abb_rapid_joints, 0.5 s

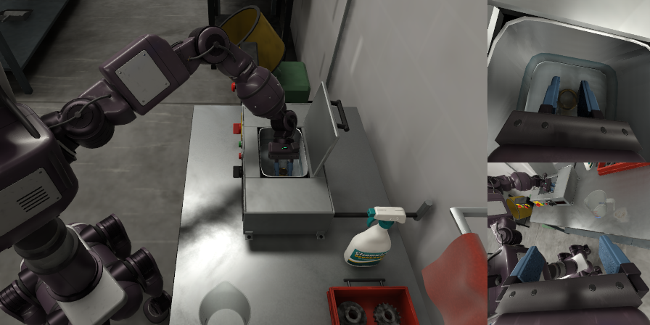R joints 73 49 -14 113 -69 85 22, 494 -86 484, 0 81 -59, 86 -29 -41, 94. L joints 74 105 -126 81 12 49 -125, 413 668 67, 49 -48 -72, -70 -71 0, 30. Torso joints 250. Camera 790 53 962, -43 48 -77, 72 69 3
T_ROB_R: MoveAbsJ [73.0,48.5,-14.5,112.8,-69.1,85.1,22.1], vmax, fine, tool0;
T_ROB_R: g_MoveTo 94.0;
T_ROB_L: MoveAbsJ [74.2,105.0,-125.9,81.5,11.8,49.0,-124.7], vmax, fine, tool0;
T_ROB_L: g_MoveTo 30.5;
Set_torso [249.9];

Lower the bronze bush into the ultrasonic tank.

T_ROB_R: MoveAbsJ [73.1,48.5,-14.4,112.8,-69.0,85.1,22.2], vmax, fine, tool0;
T_ROB_L: MoveAbsJ [74.4,105.1,-125.8,81.6,11.5,48.8,-124.5], vmax, fine, tool0;
T_ROB_L: g_MoveTo 0.0;
